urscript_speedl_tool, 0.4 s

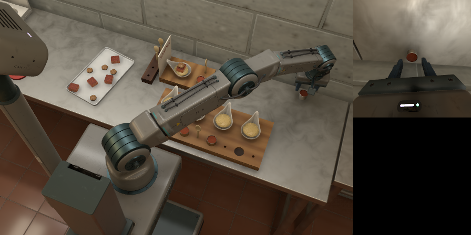R 481 1223 896, 4 99 16, -98 1 22, 51. Base. Camera 1279, -1 85 53, 100 1 0

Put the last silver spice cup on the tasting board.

speedl(in_tool([0.000, -0.001, 0.007, 0.00, 0.00, 0.00]), a=5)
rq_move(138)
set_base([0.000, 0.000, 0.000])
